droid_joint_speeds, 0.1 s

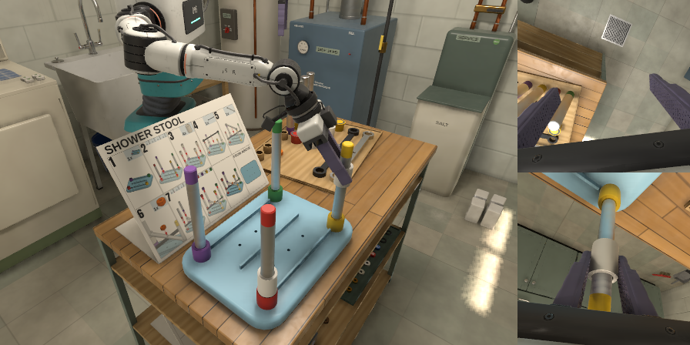R joints 94 64 -102 64 94 -49 3, 647 -538 193, 56 -2 -83, 5 100 0, 36. L joints -30 130 41 103 124 -86 36, 420 308 340, 0 0 -100, 0 100 0, 128. Torso joints 391. Base. Camera 552 -1199 618, -13 82 -55, 99 15 0

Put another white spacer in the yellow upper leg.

[-0.42, -0.08, 0.02, -0.12, 0.03, 0.39, -0.03, 1.00, 0.00, 0.00, 0.00, 0.00, 0.00, 0.00, 0.00, 0.00, 0.000, 0.000, 0.000, 0.00]
